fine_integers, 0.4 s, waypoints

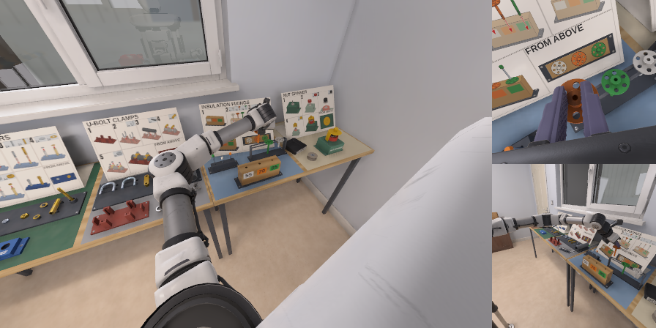R 795 -496 220, 62 -40 -68, -54 -84 0, 16. Base. Camera 239 -46 643, 61 -41 -68, -55 -83 0
79537,-49587,21982,25784,-7492,11312,1568,0,0,0

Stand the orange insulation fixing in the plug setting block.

68504,-42421,20377,25788,-7492,11304,0,2,1,1
